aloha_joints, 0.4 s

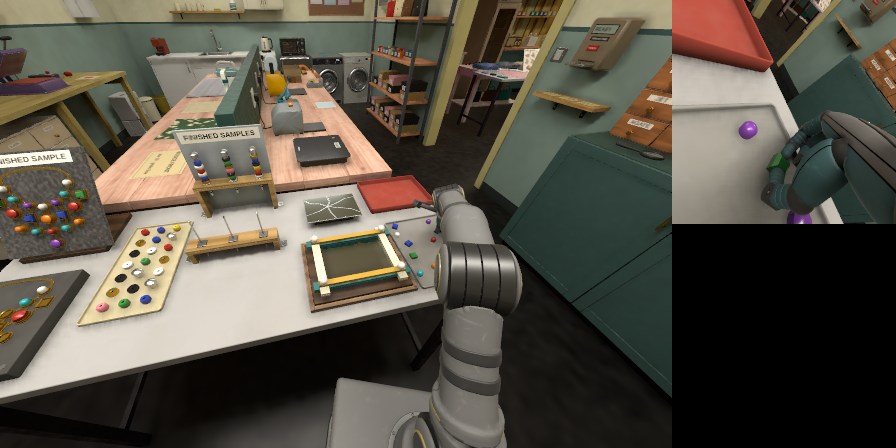R joints -9 31 -20 81 -14 38 42, 622 -100 7, 0 0 -100, 78 -62 0, 7, tips 15 25 90, 15 52 92, 5 37 62. Torso joints 407. Base. Head 8 42. Camera 39 171 528, 73 10 -68, 14 -99 0
[-0.159, 0.541, -0.354, 1.420, -0.253, 0.657, 0.741, 0.09, 0.015, 0.025, 0.090, 0.015, 0.052, 0.092, 0.005, 0.037, 0.062, 0.407, 0.000, 0.000, 0.000, 0.140, 0.731]

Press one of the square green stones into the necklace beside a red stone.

[-0.159, 0.543, -0.354, 1.420, -0.252, 0.657, 0.741, 0.00, 0.014, 0.029, 0.088, 0.015, 0.048, 0.090, 0.005, 0.037, 0.060, 0.407, 0.000, 0.000, 0.000, 0.140, 0.731]
